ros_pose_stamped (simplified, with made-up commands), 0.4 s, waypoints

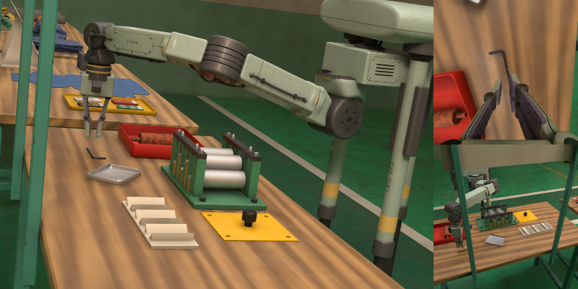R 783 -255 61, -1 0 -100, 97 -26 -1, 14. Base. Camera 1220 1562 474, -39 -90 -22, -92 37 13
pose: {position: {x: 0.7832, y: -0.2547, z: 0.0606}, orientation: {x: -0.794, y: -0.608, z: 0.002, w: 0.002}}
gripper: {position: 0.0144}
base: {forward: 0.0000, left: 0.0000, turn_left: 0.000}

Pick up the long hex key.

pose: {position: {x: 0.7897, y: -0.2627, z: 0.0555}, orientation: {x: -0.728, y: -0.686, z: 0.000, w: 0.001}}
base: {forward: 0.0001, left: 0.0001, turn_left: 0.000}
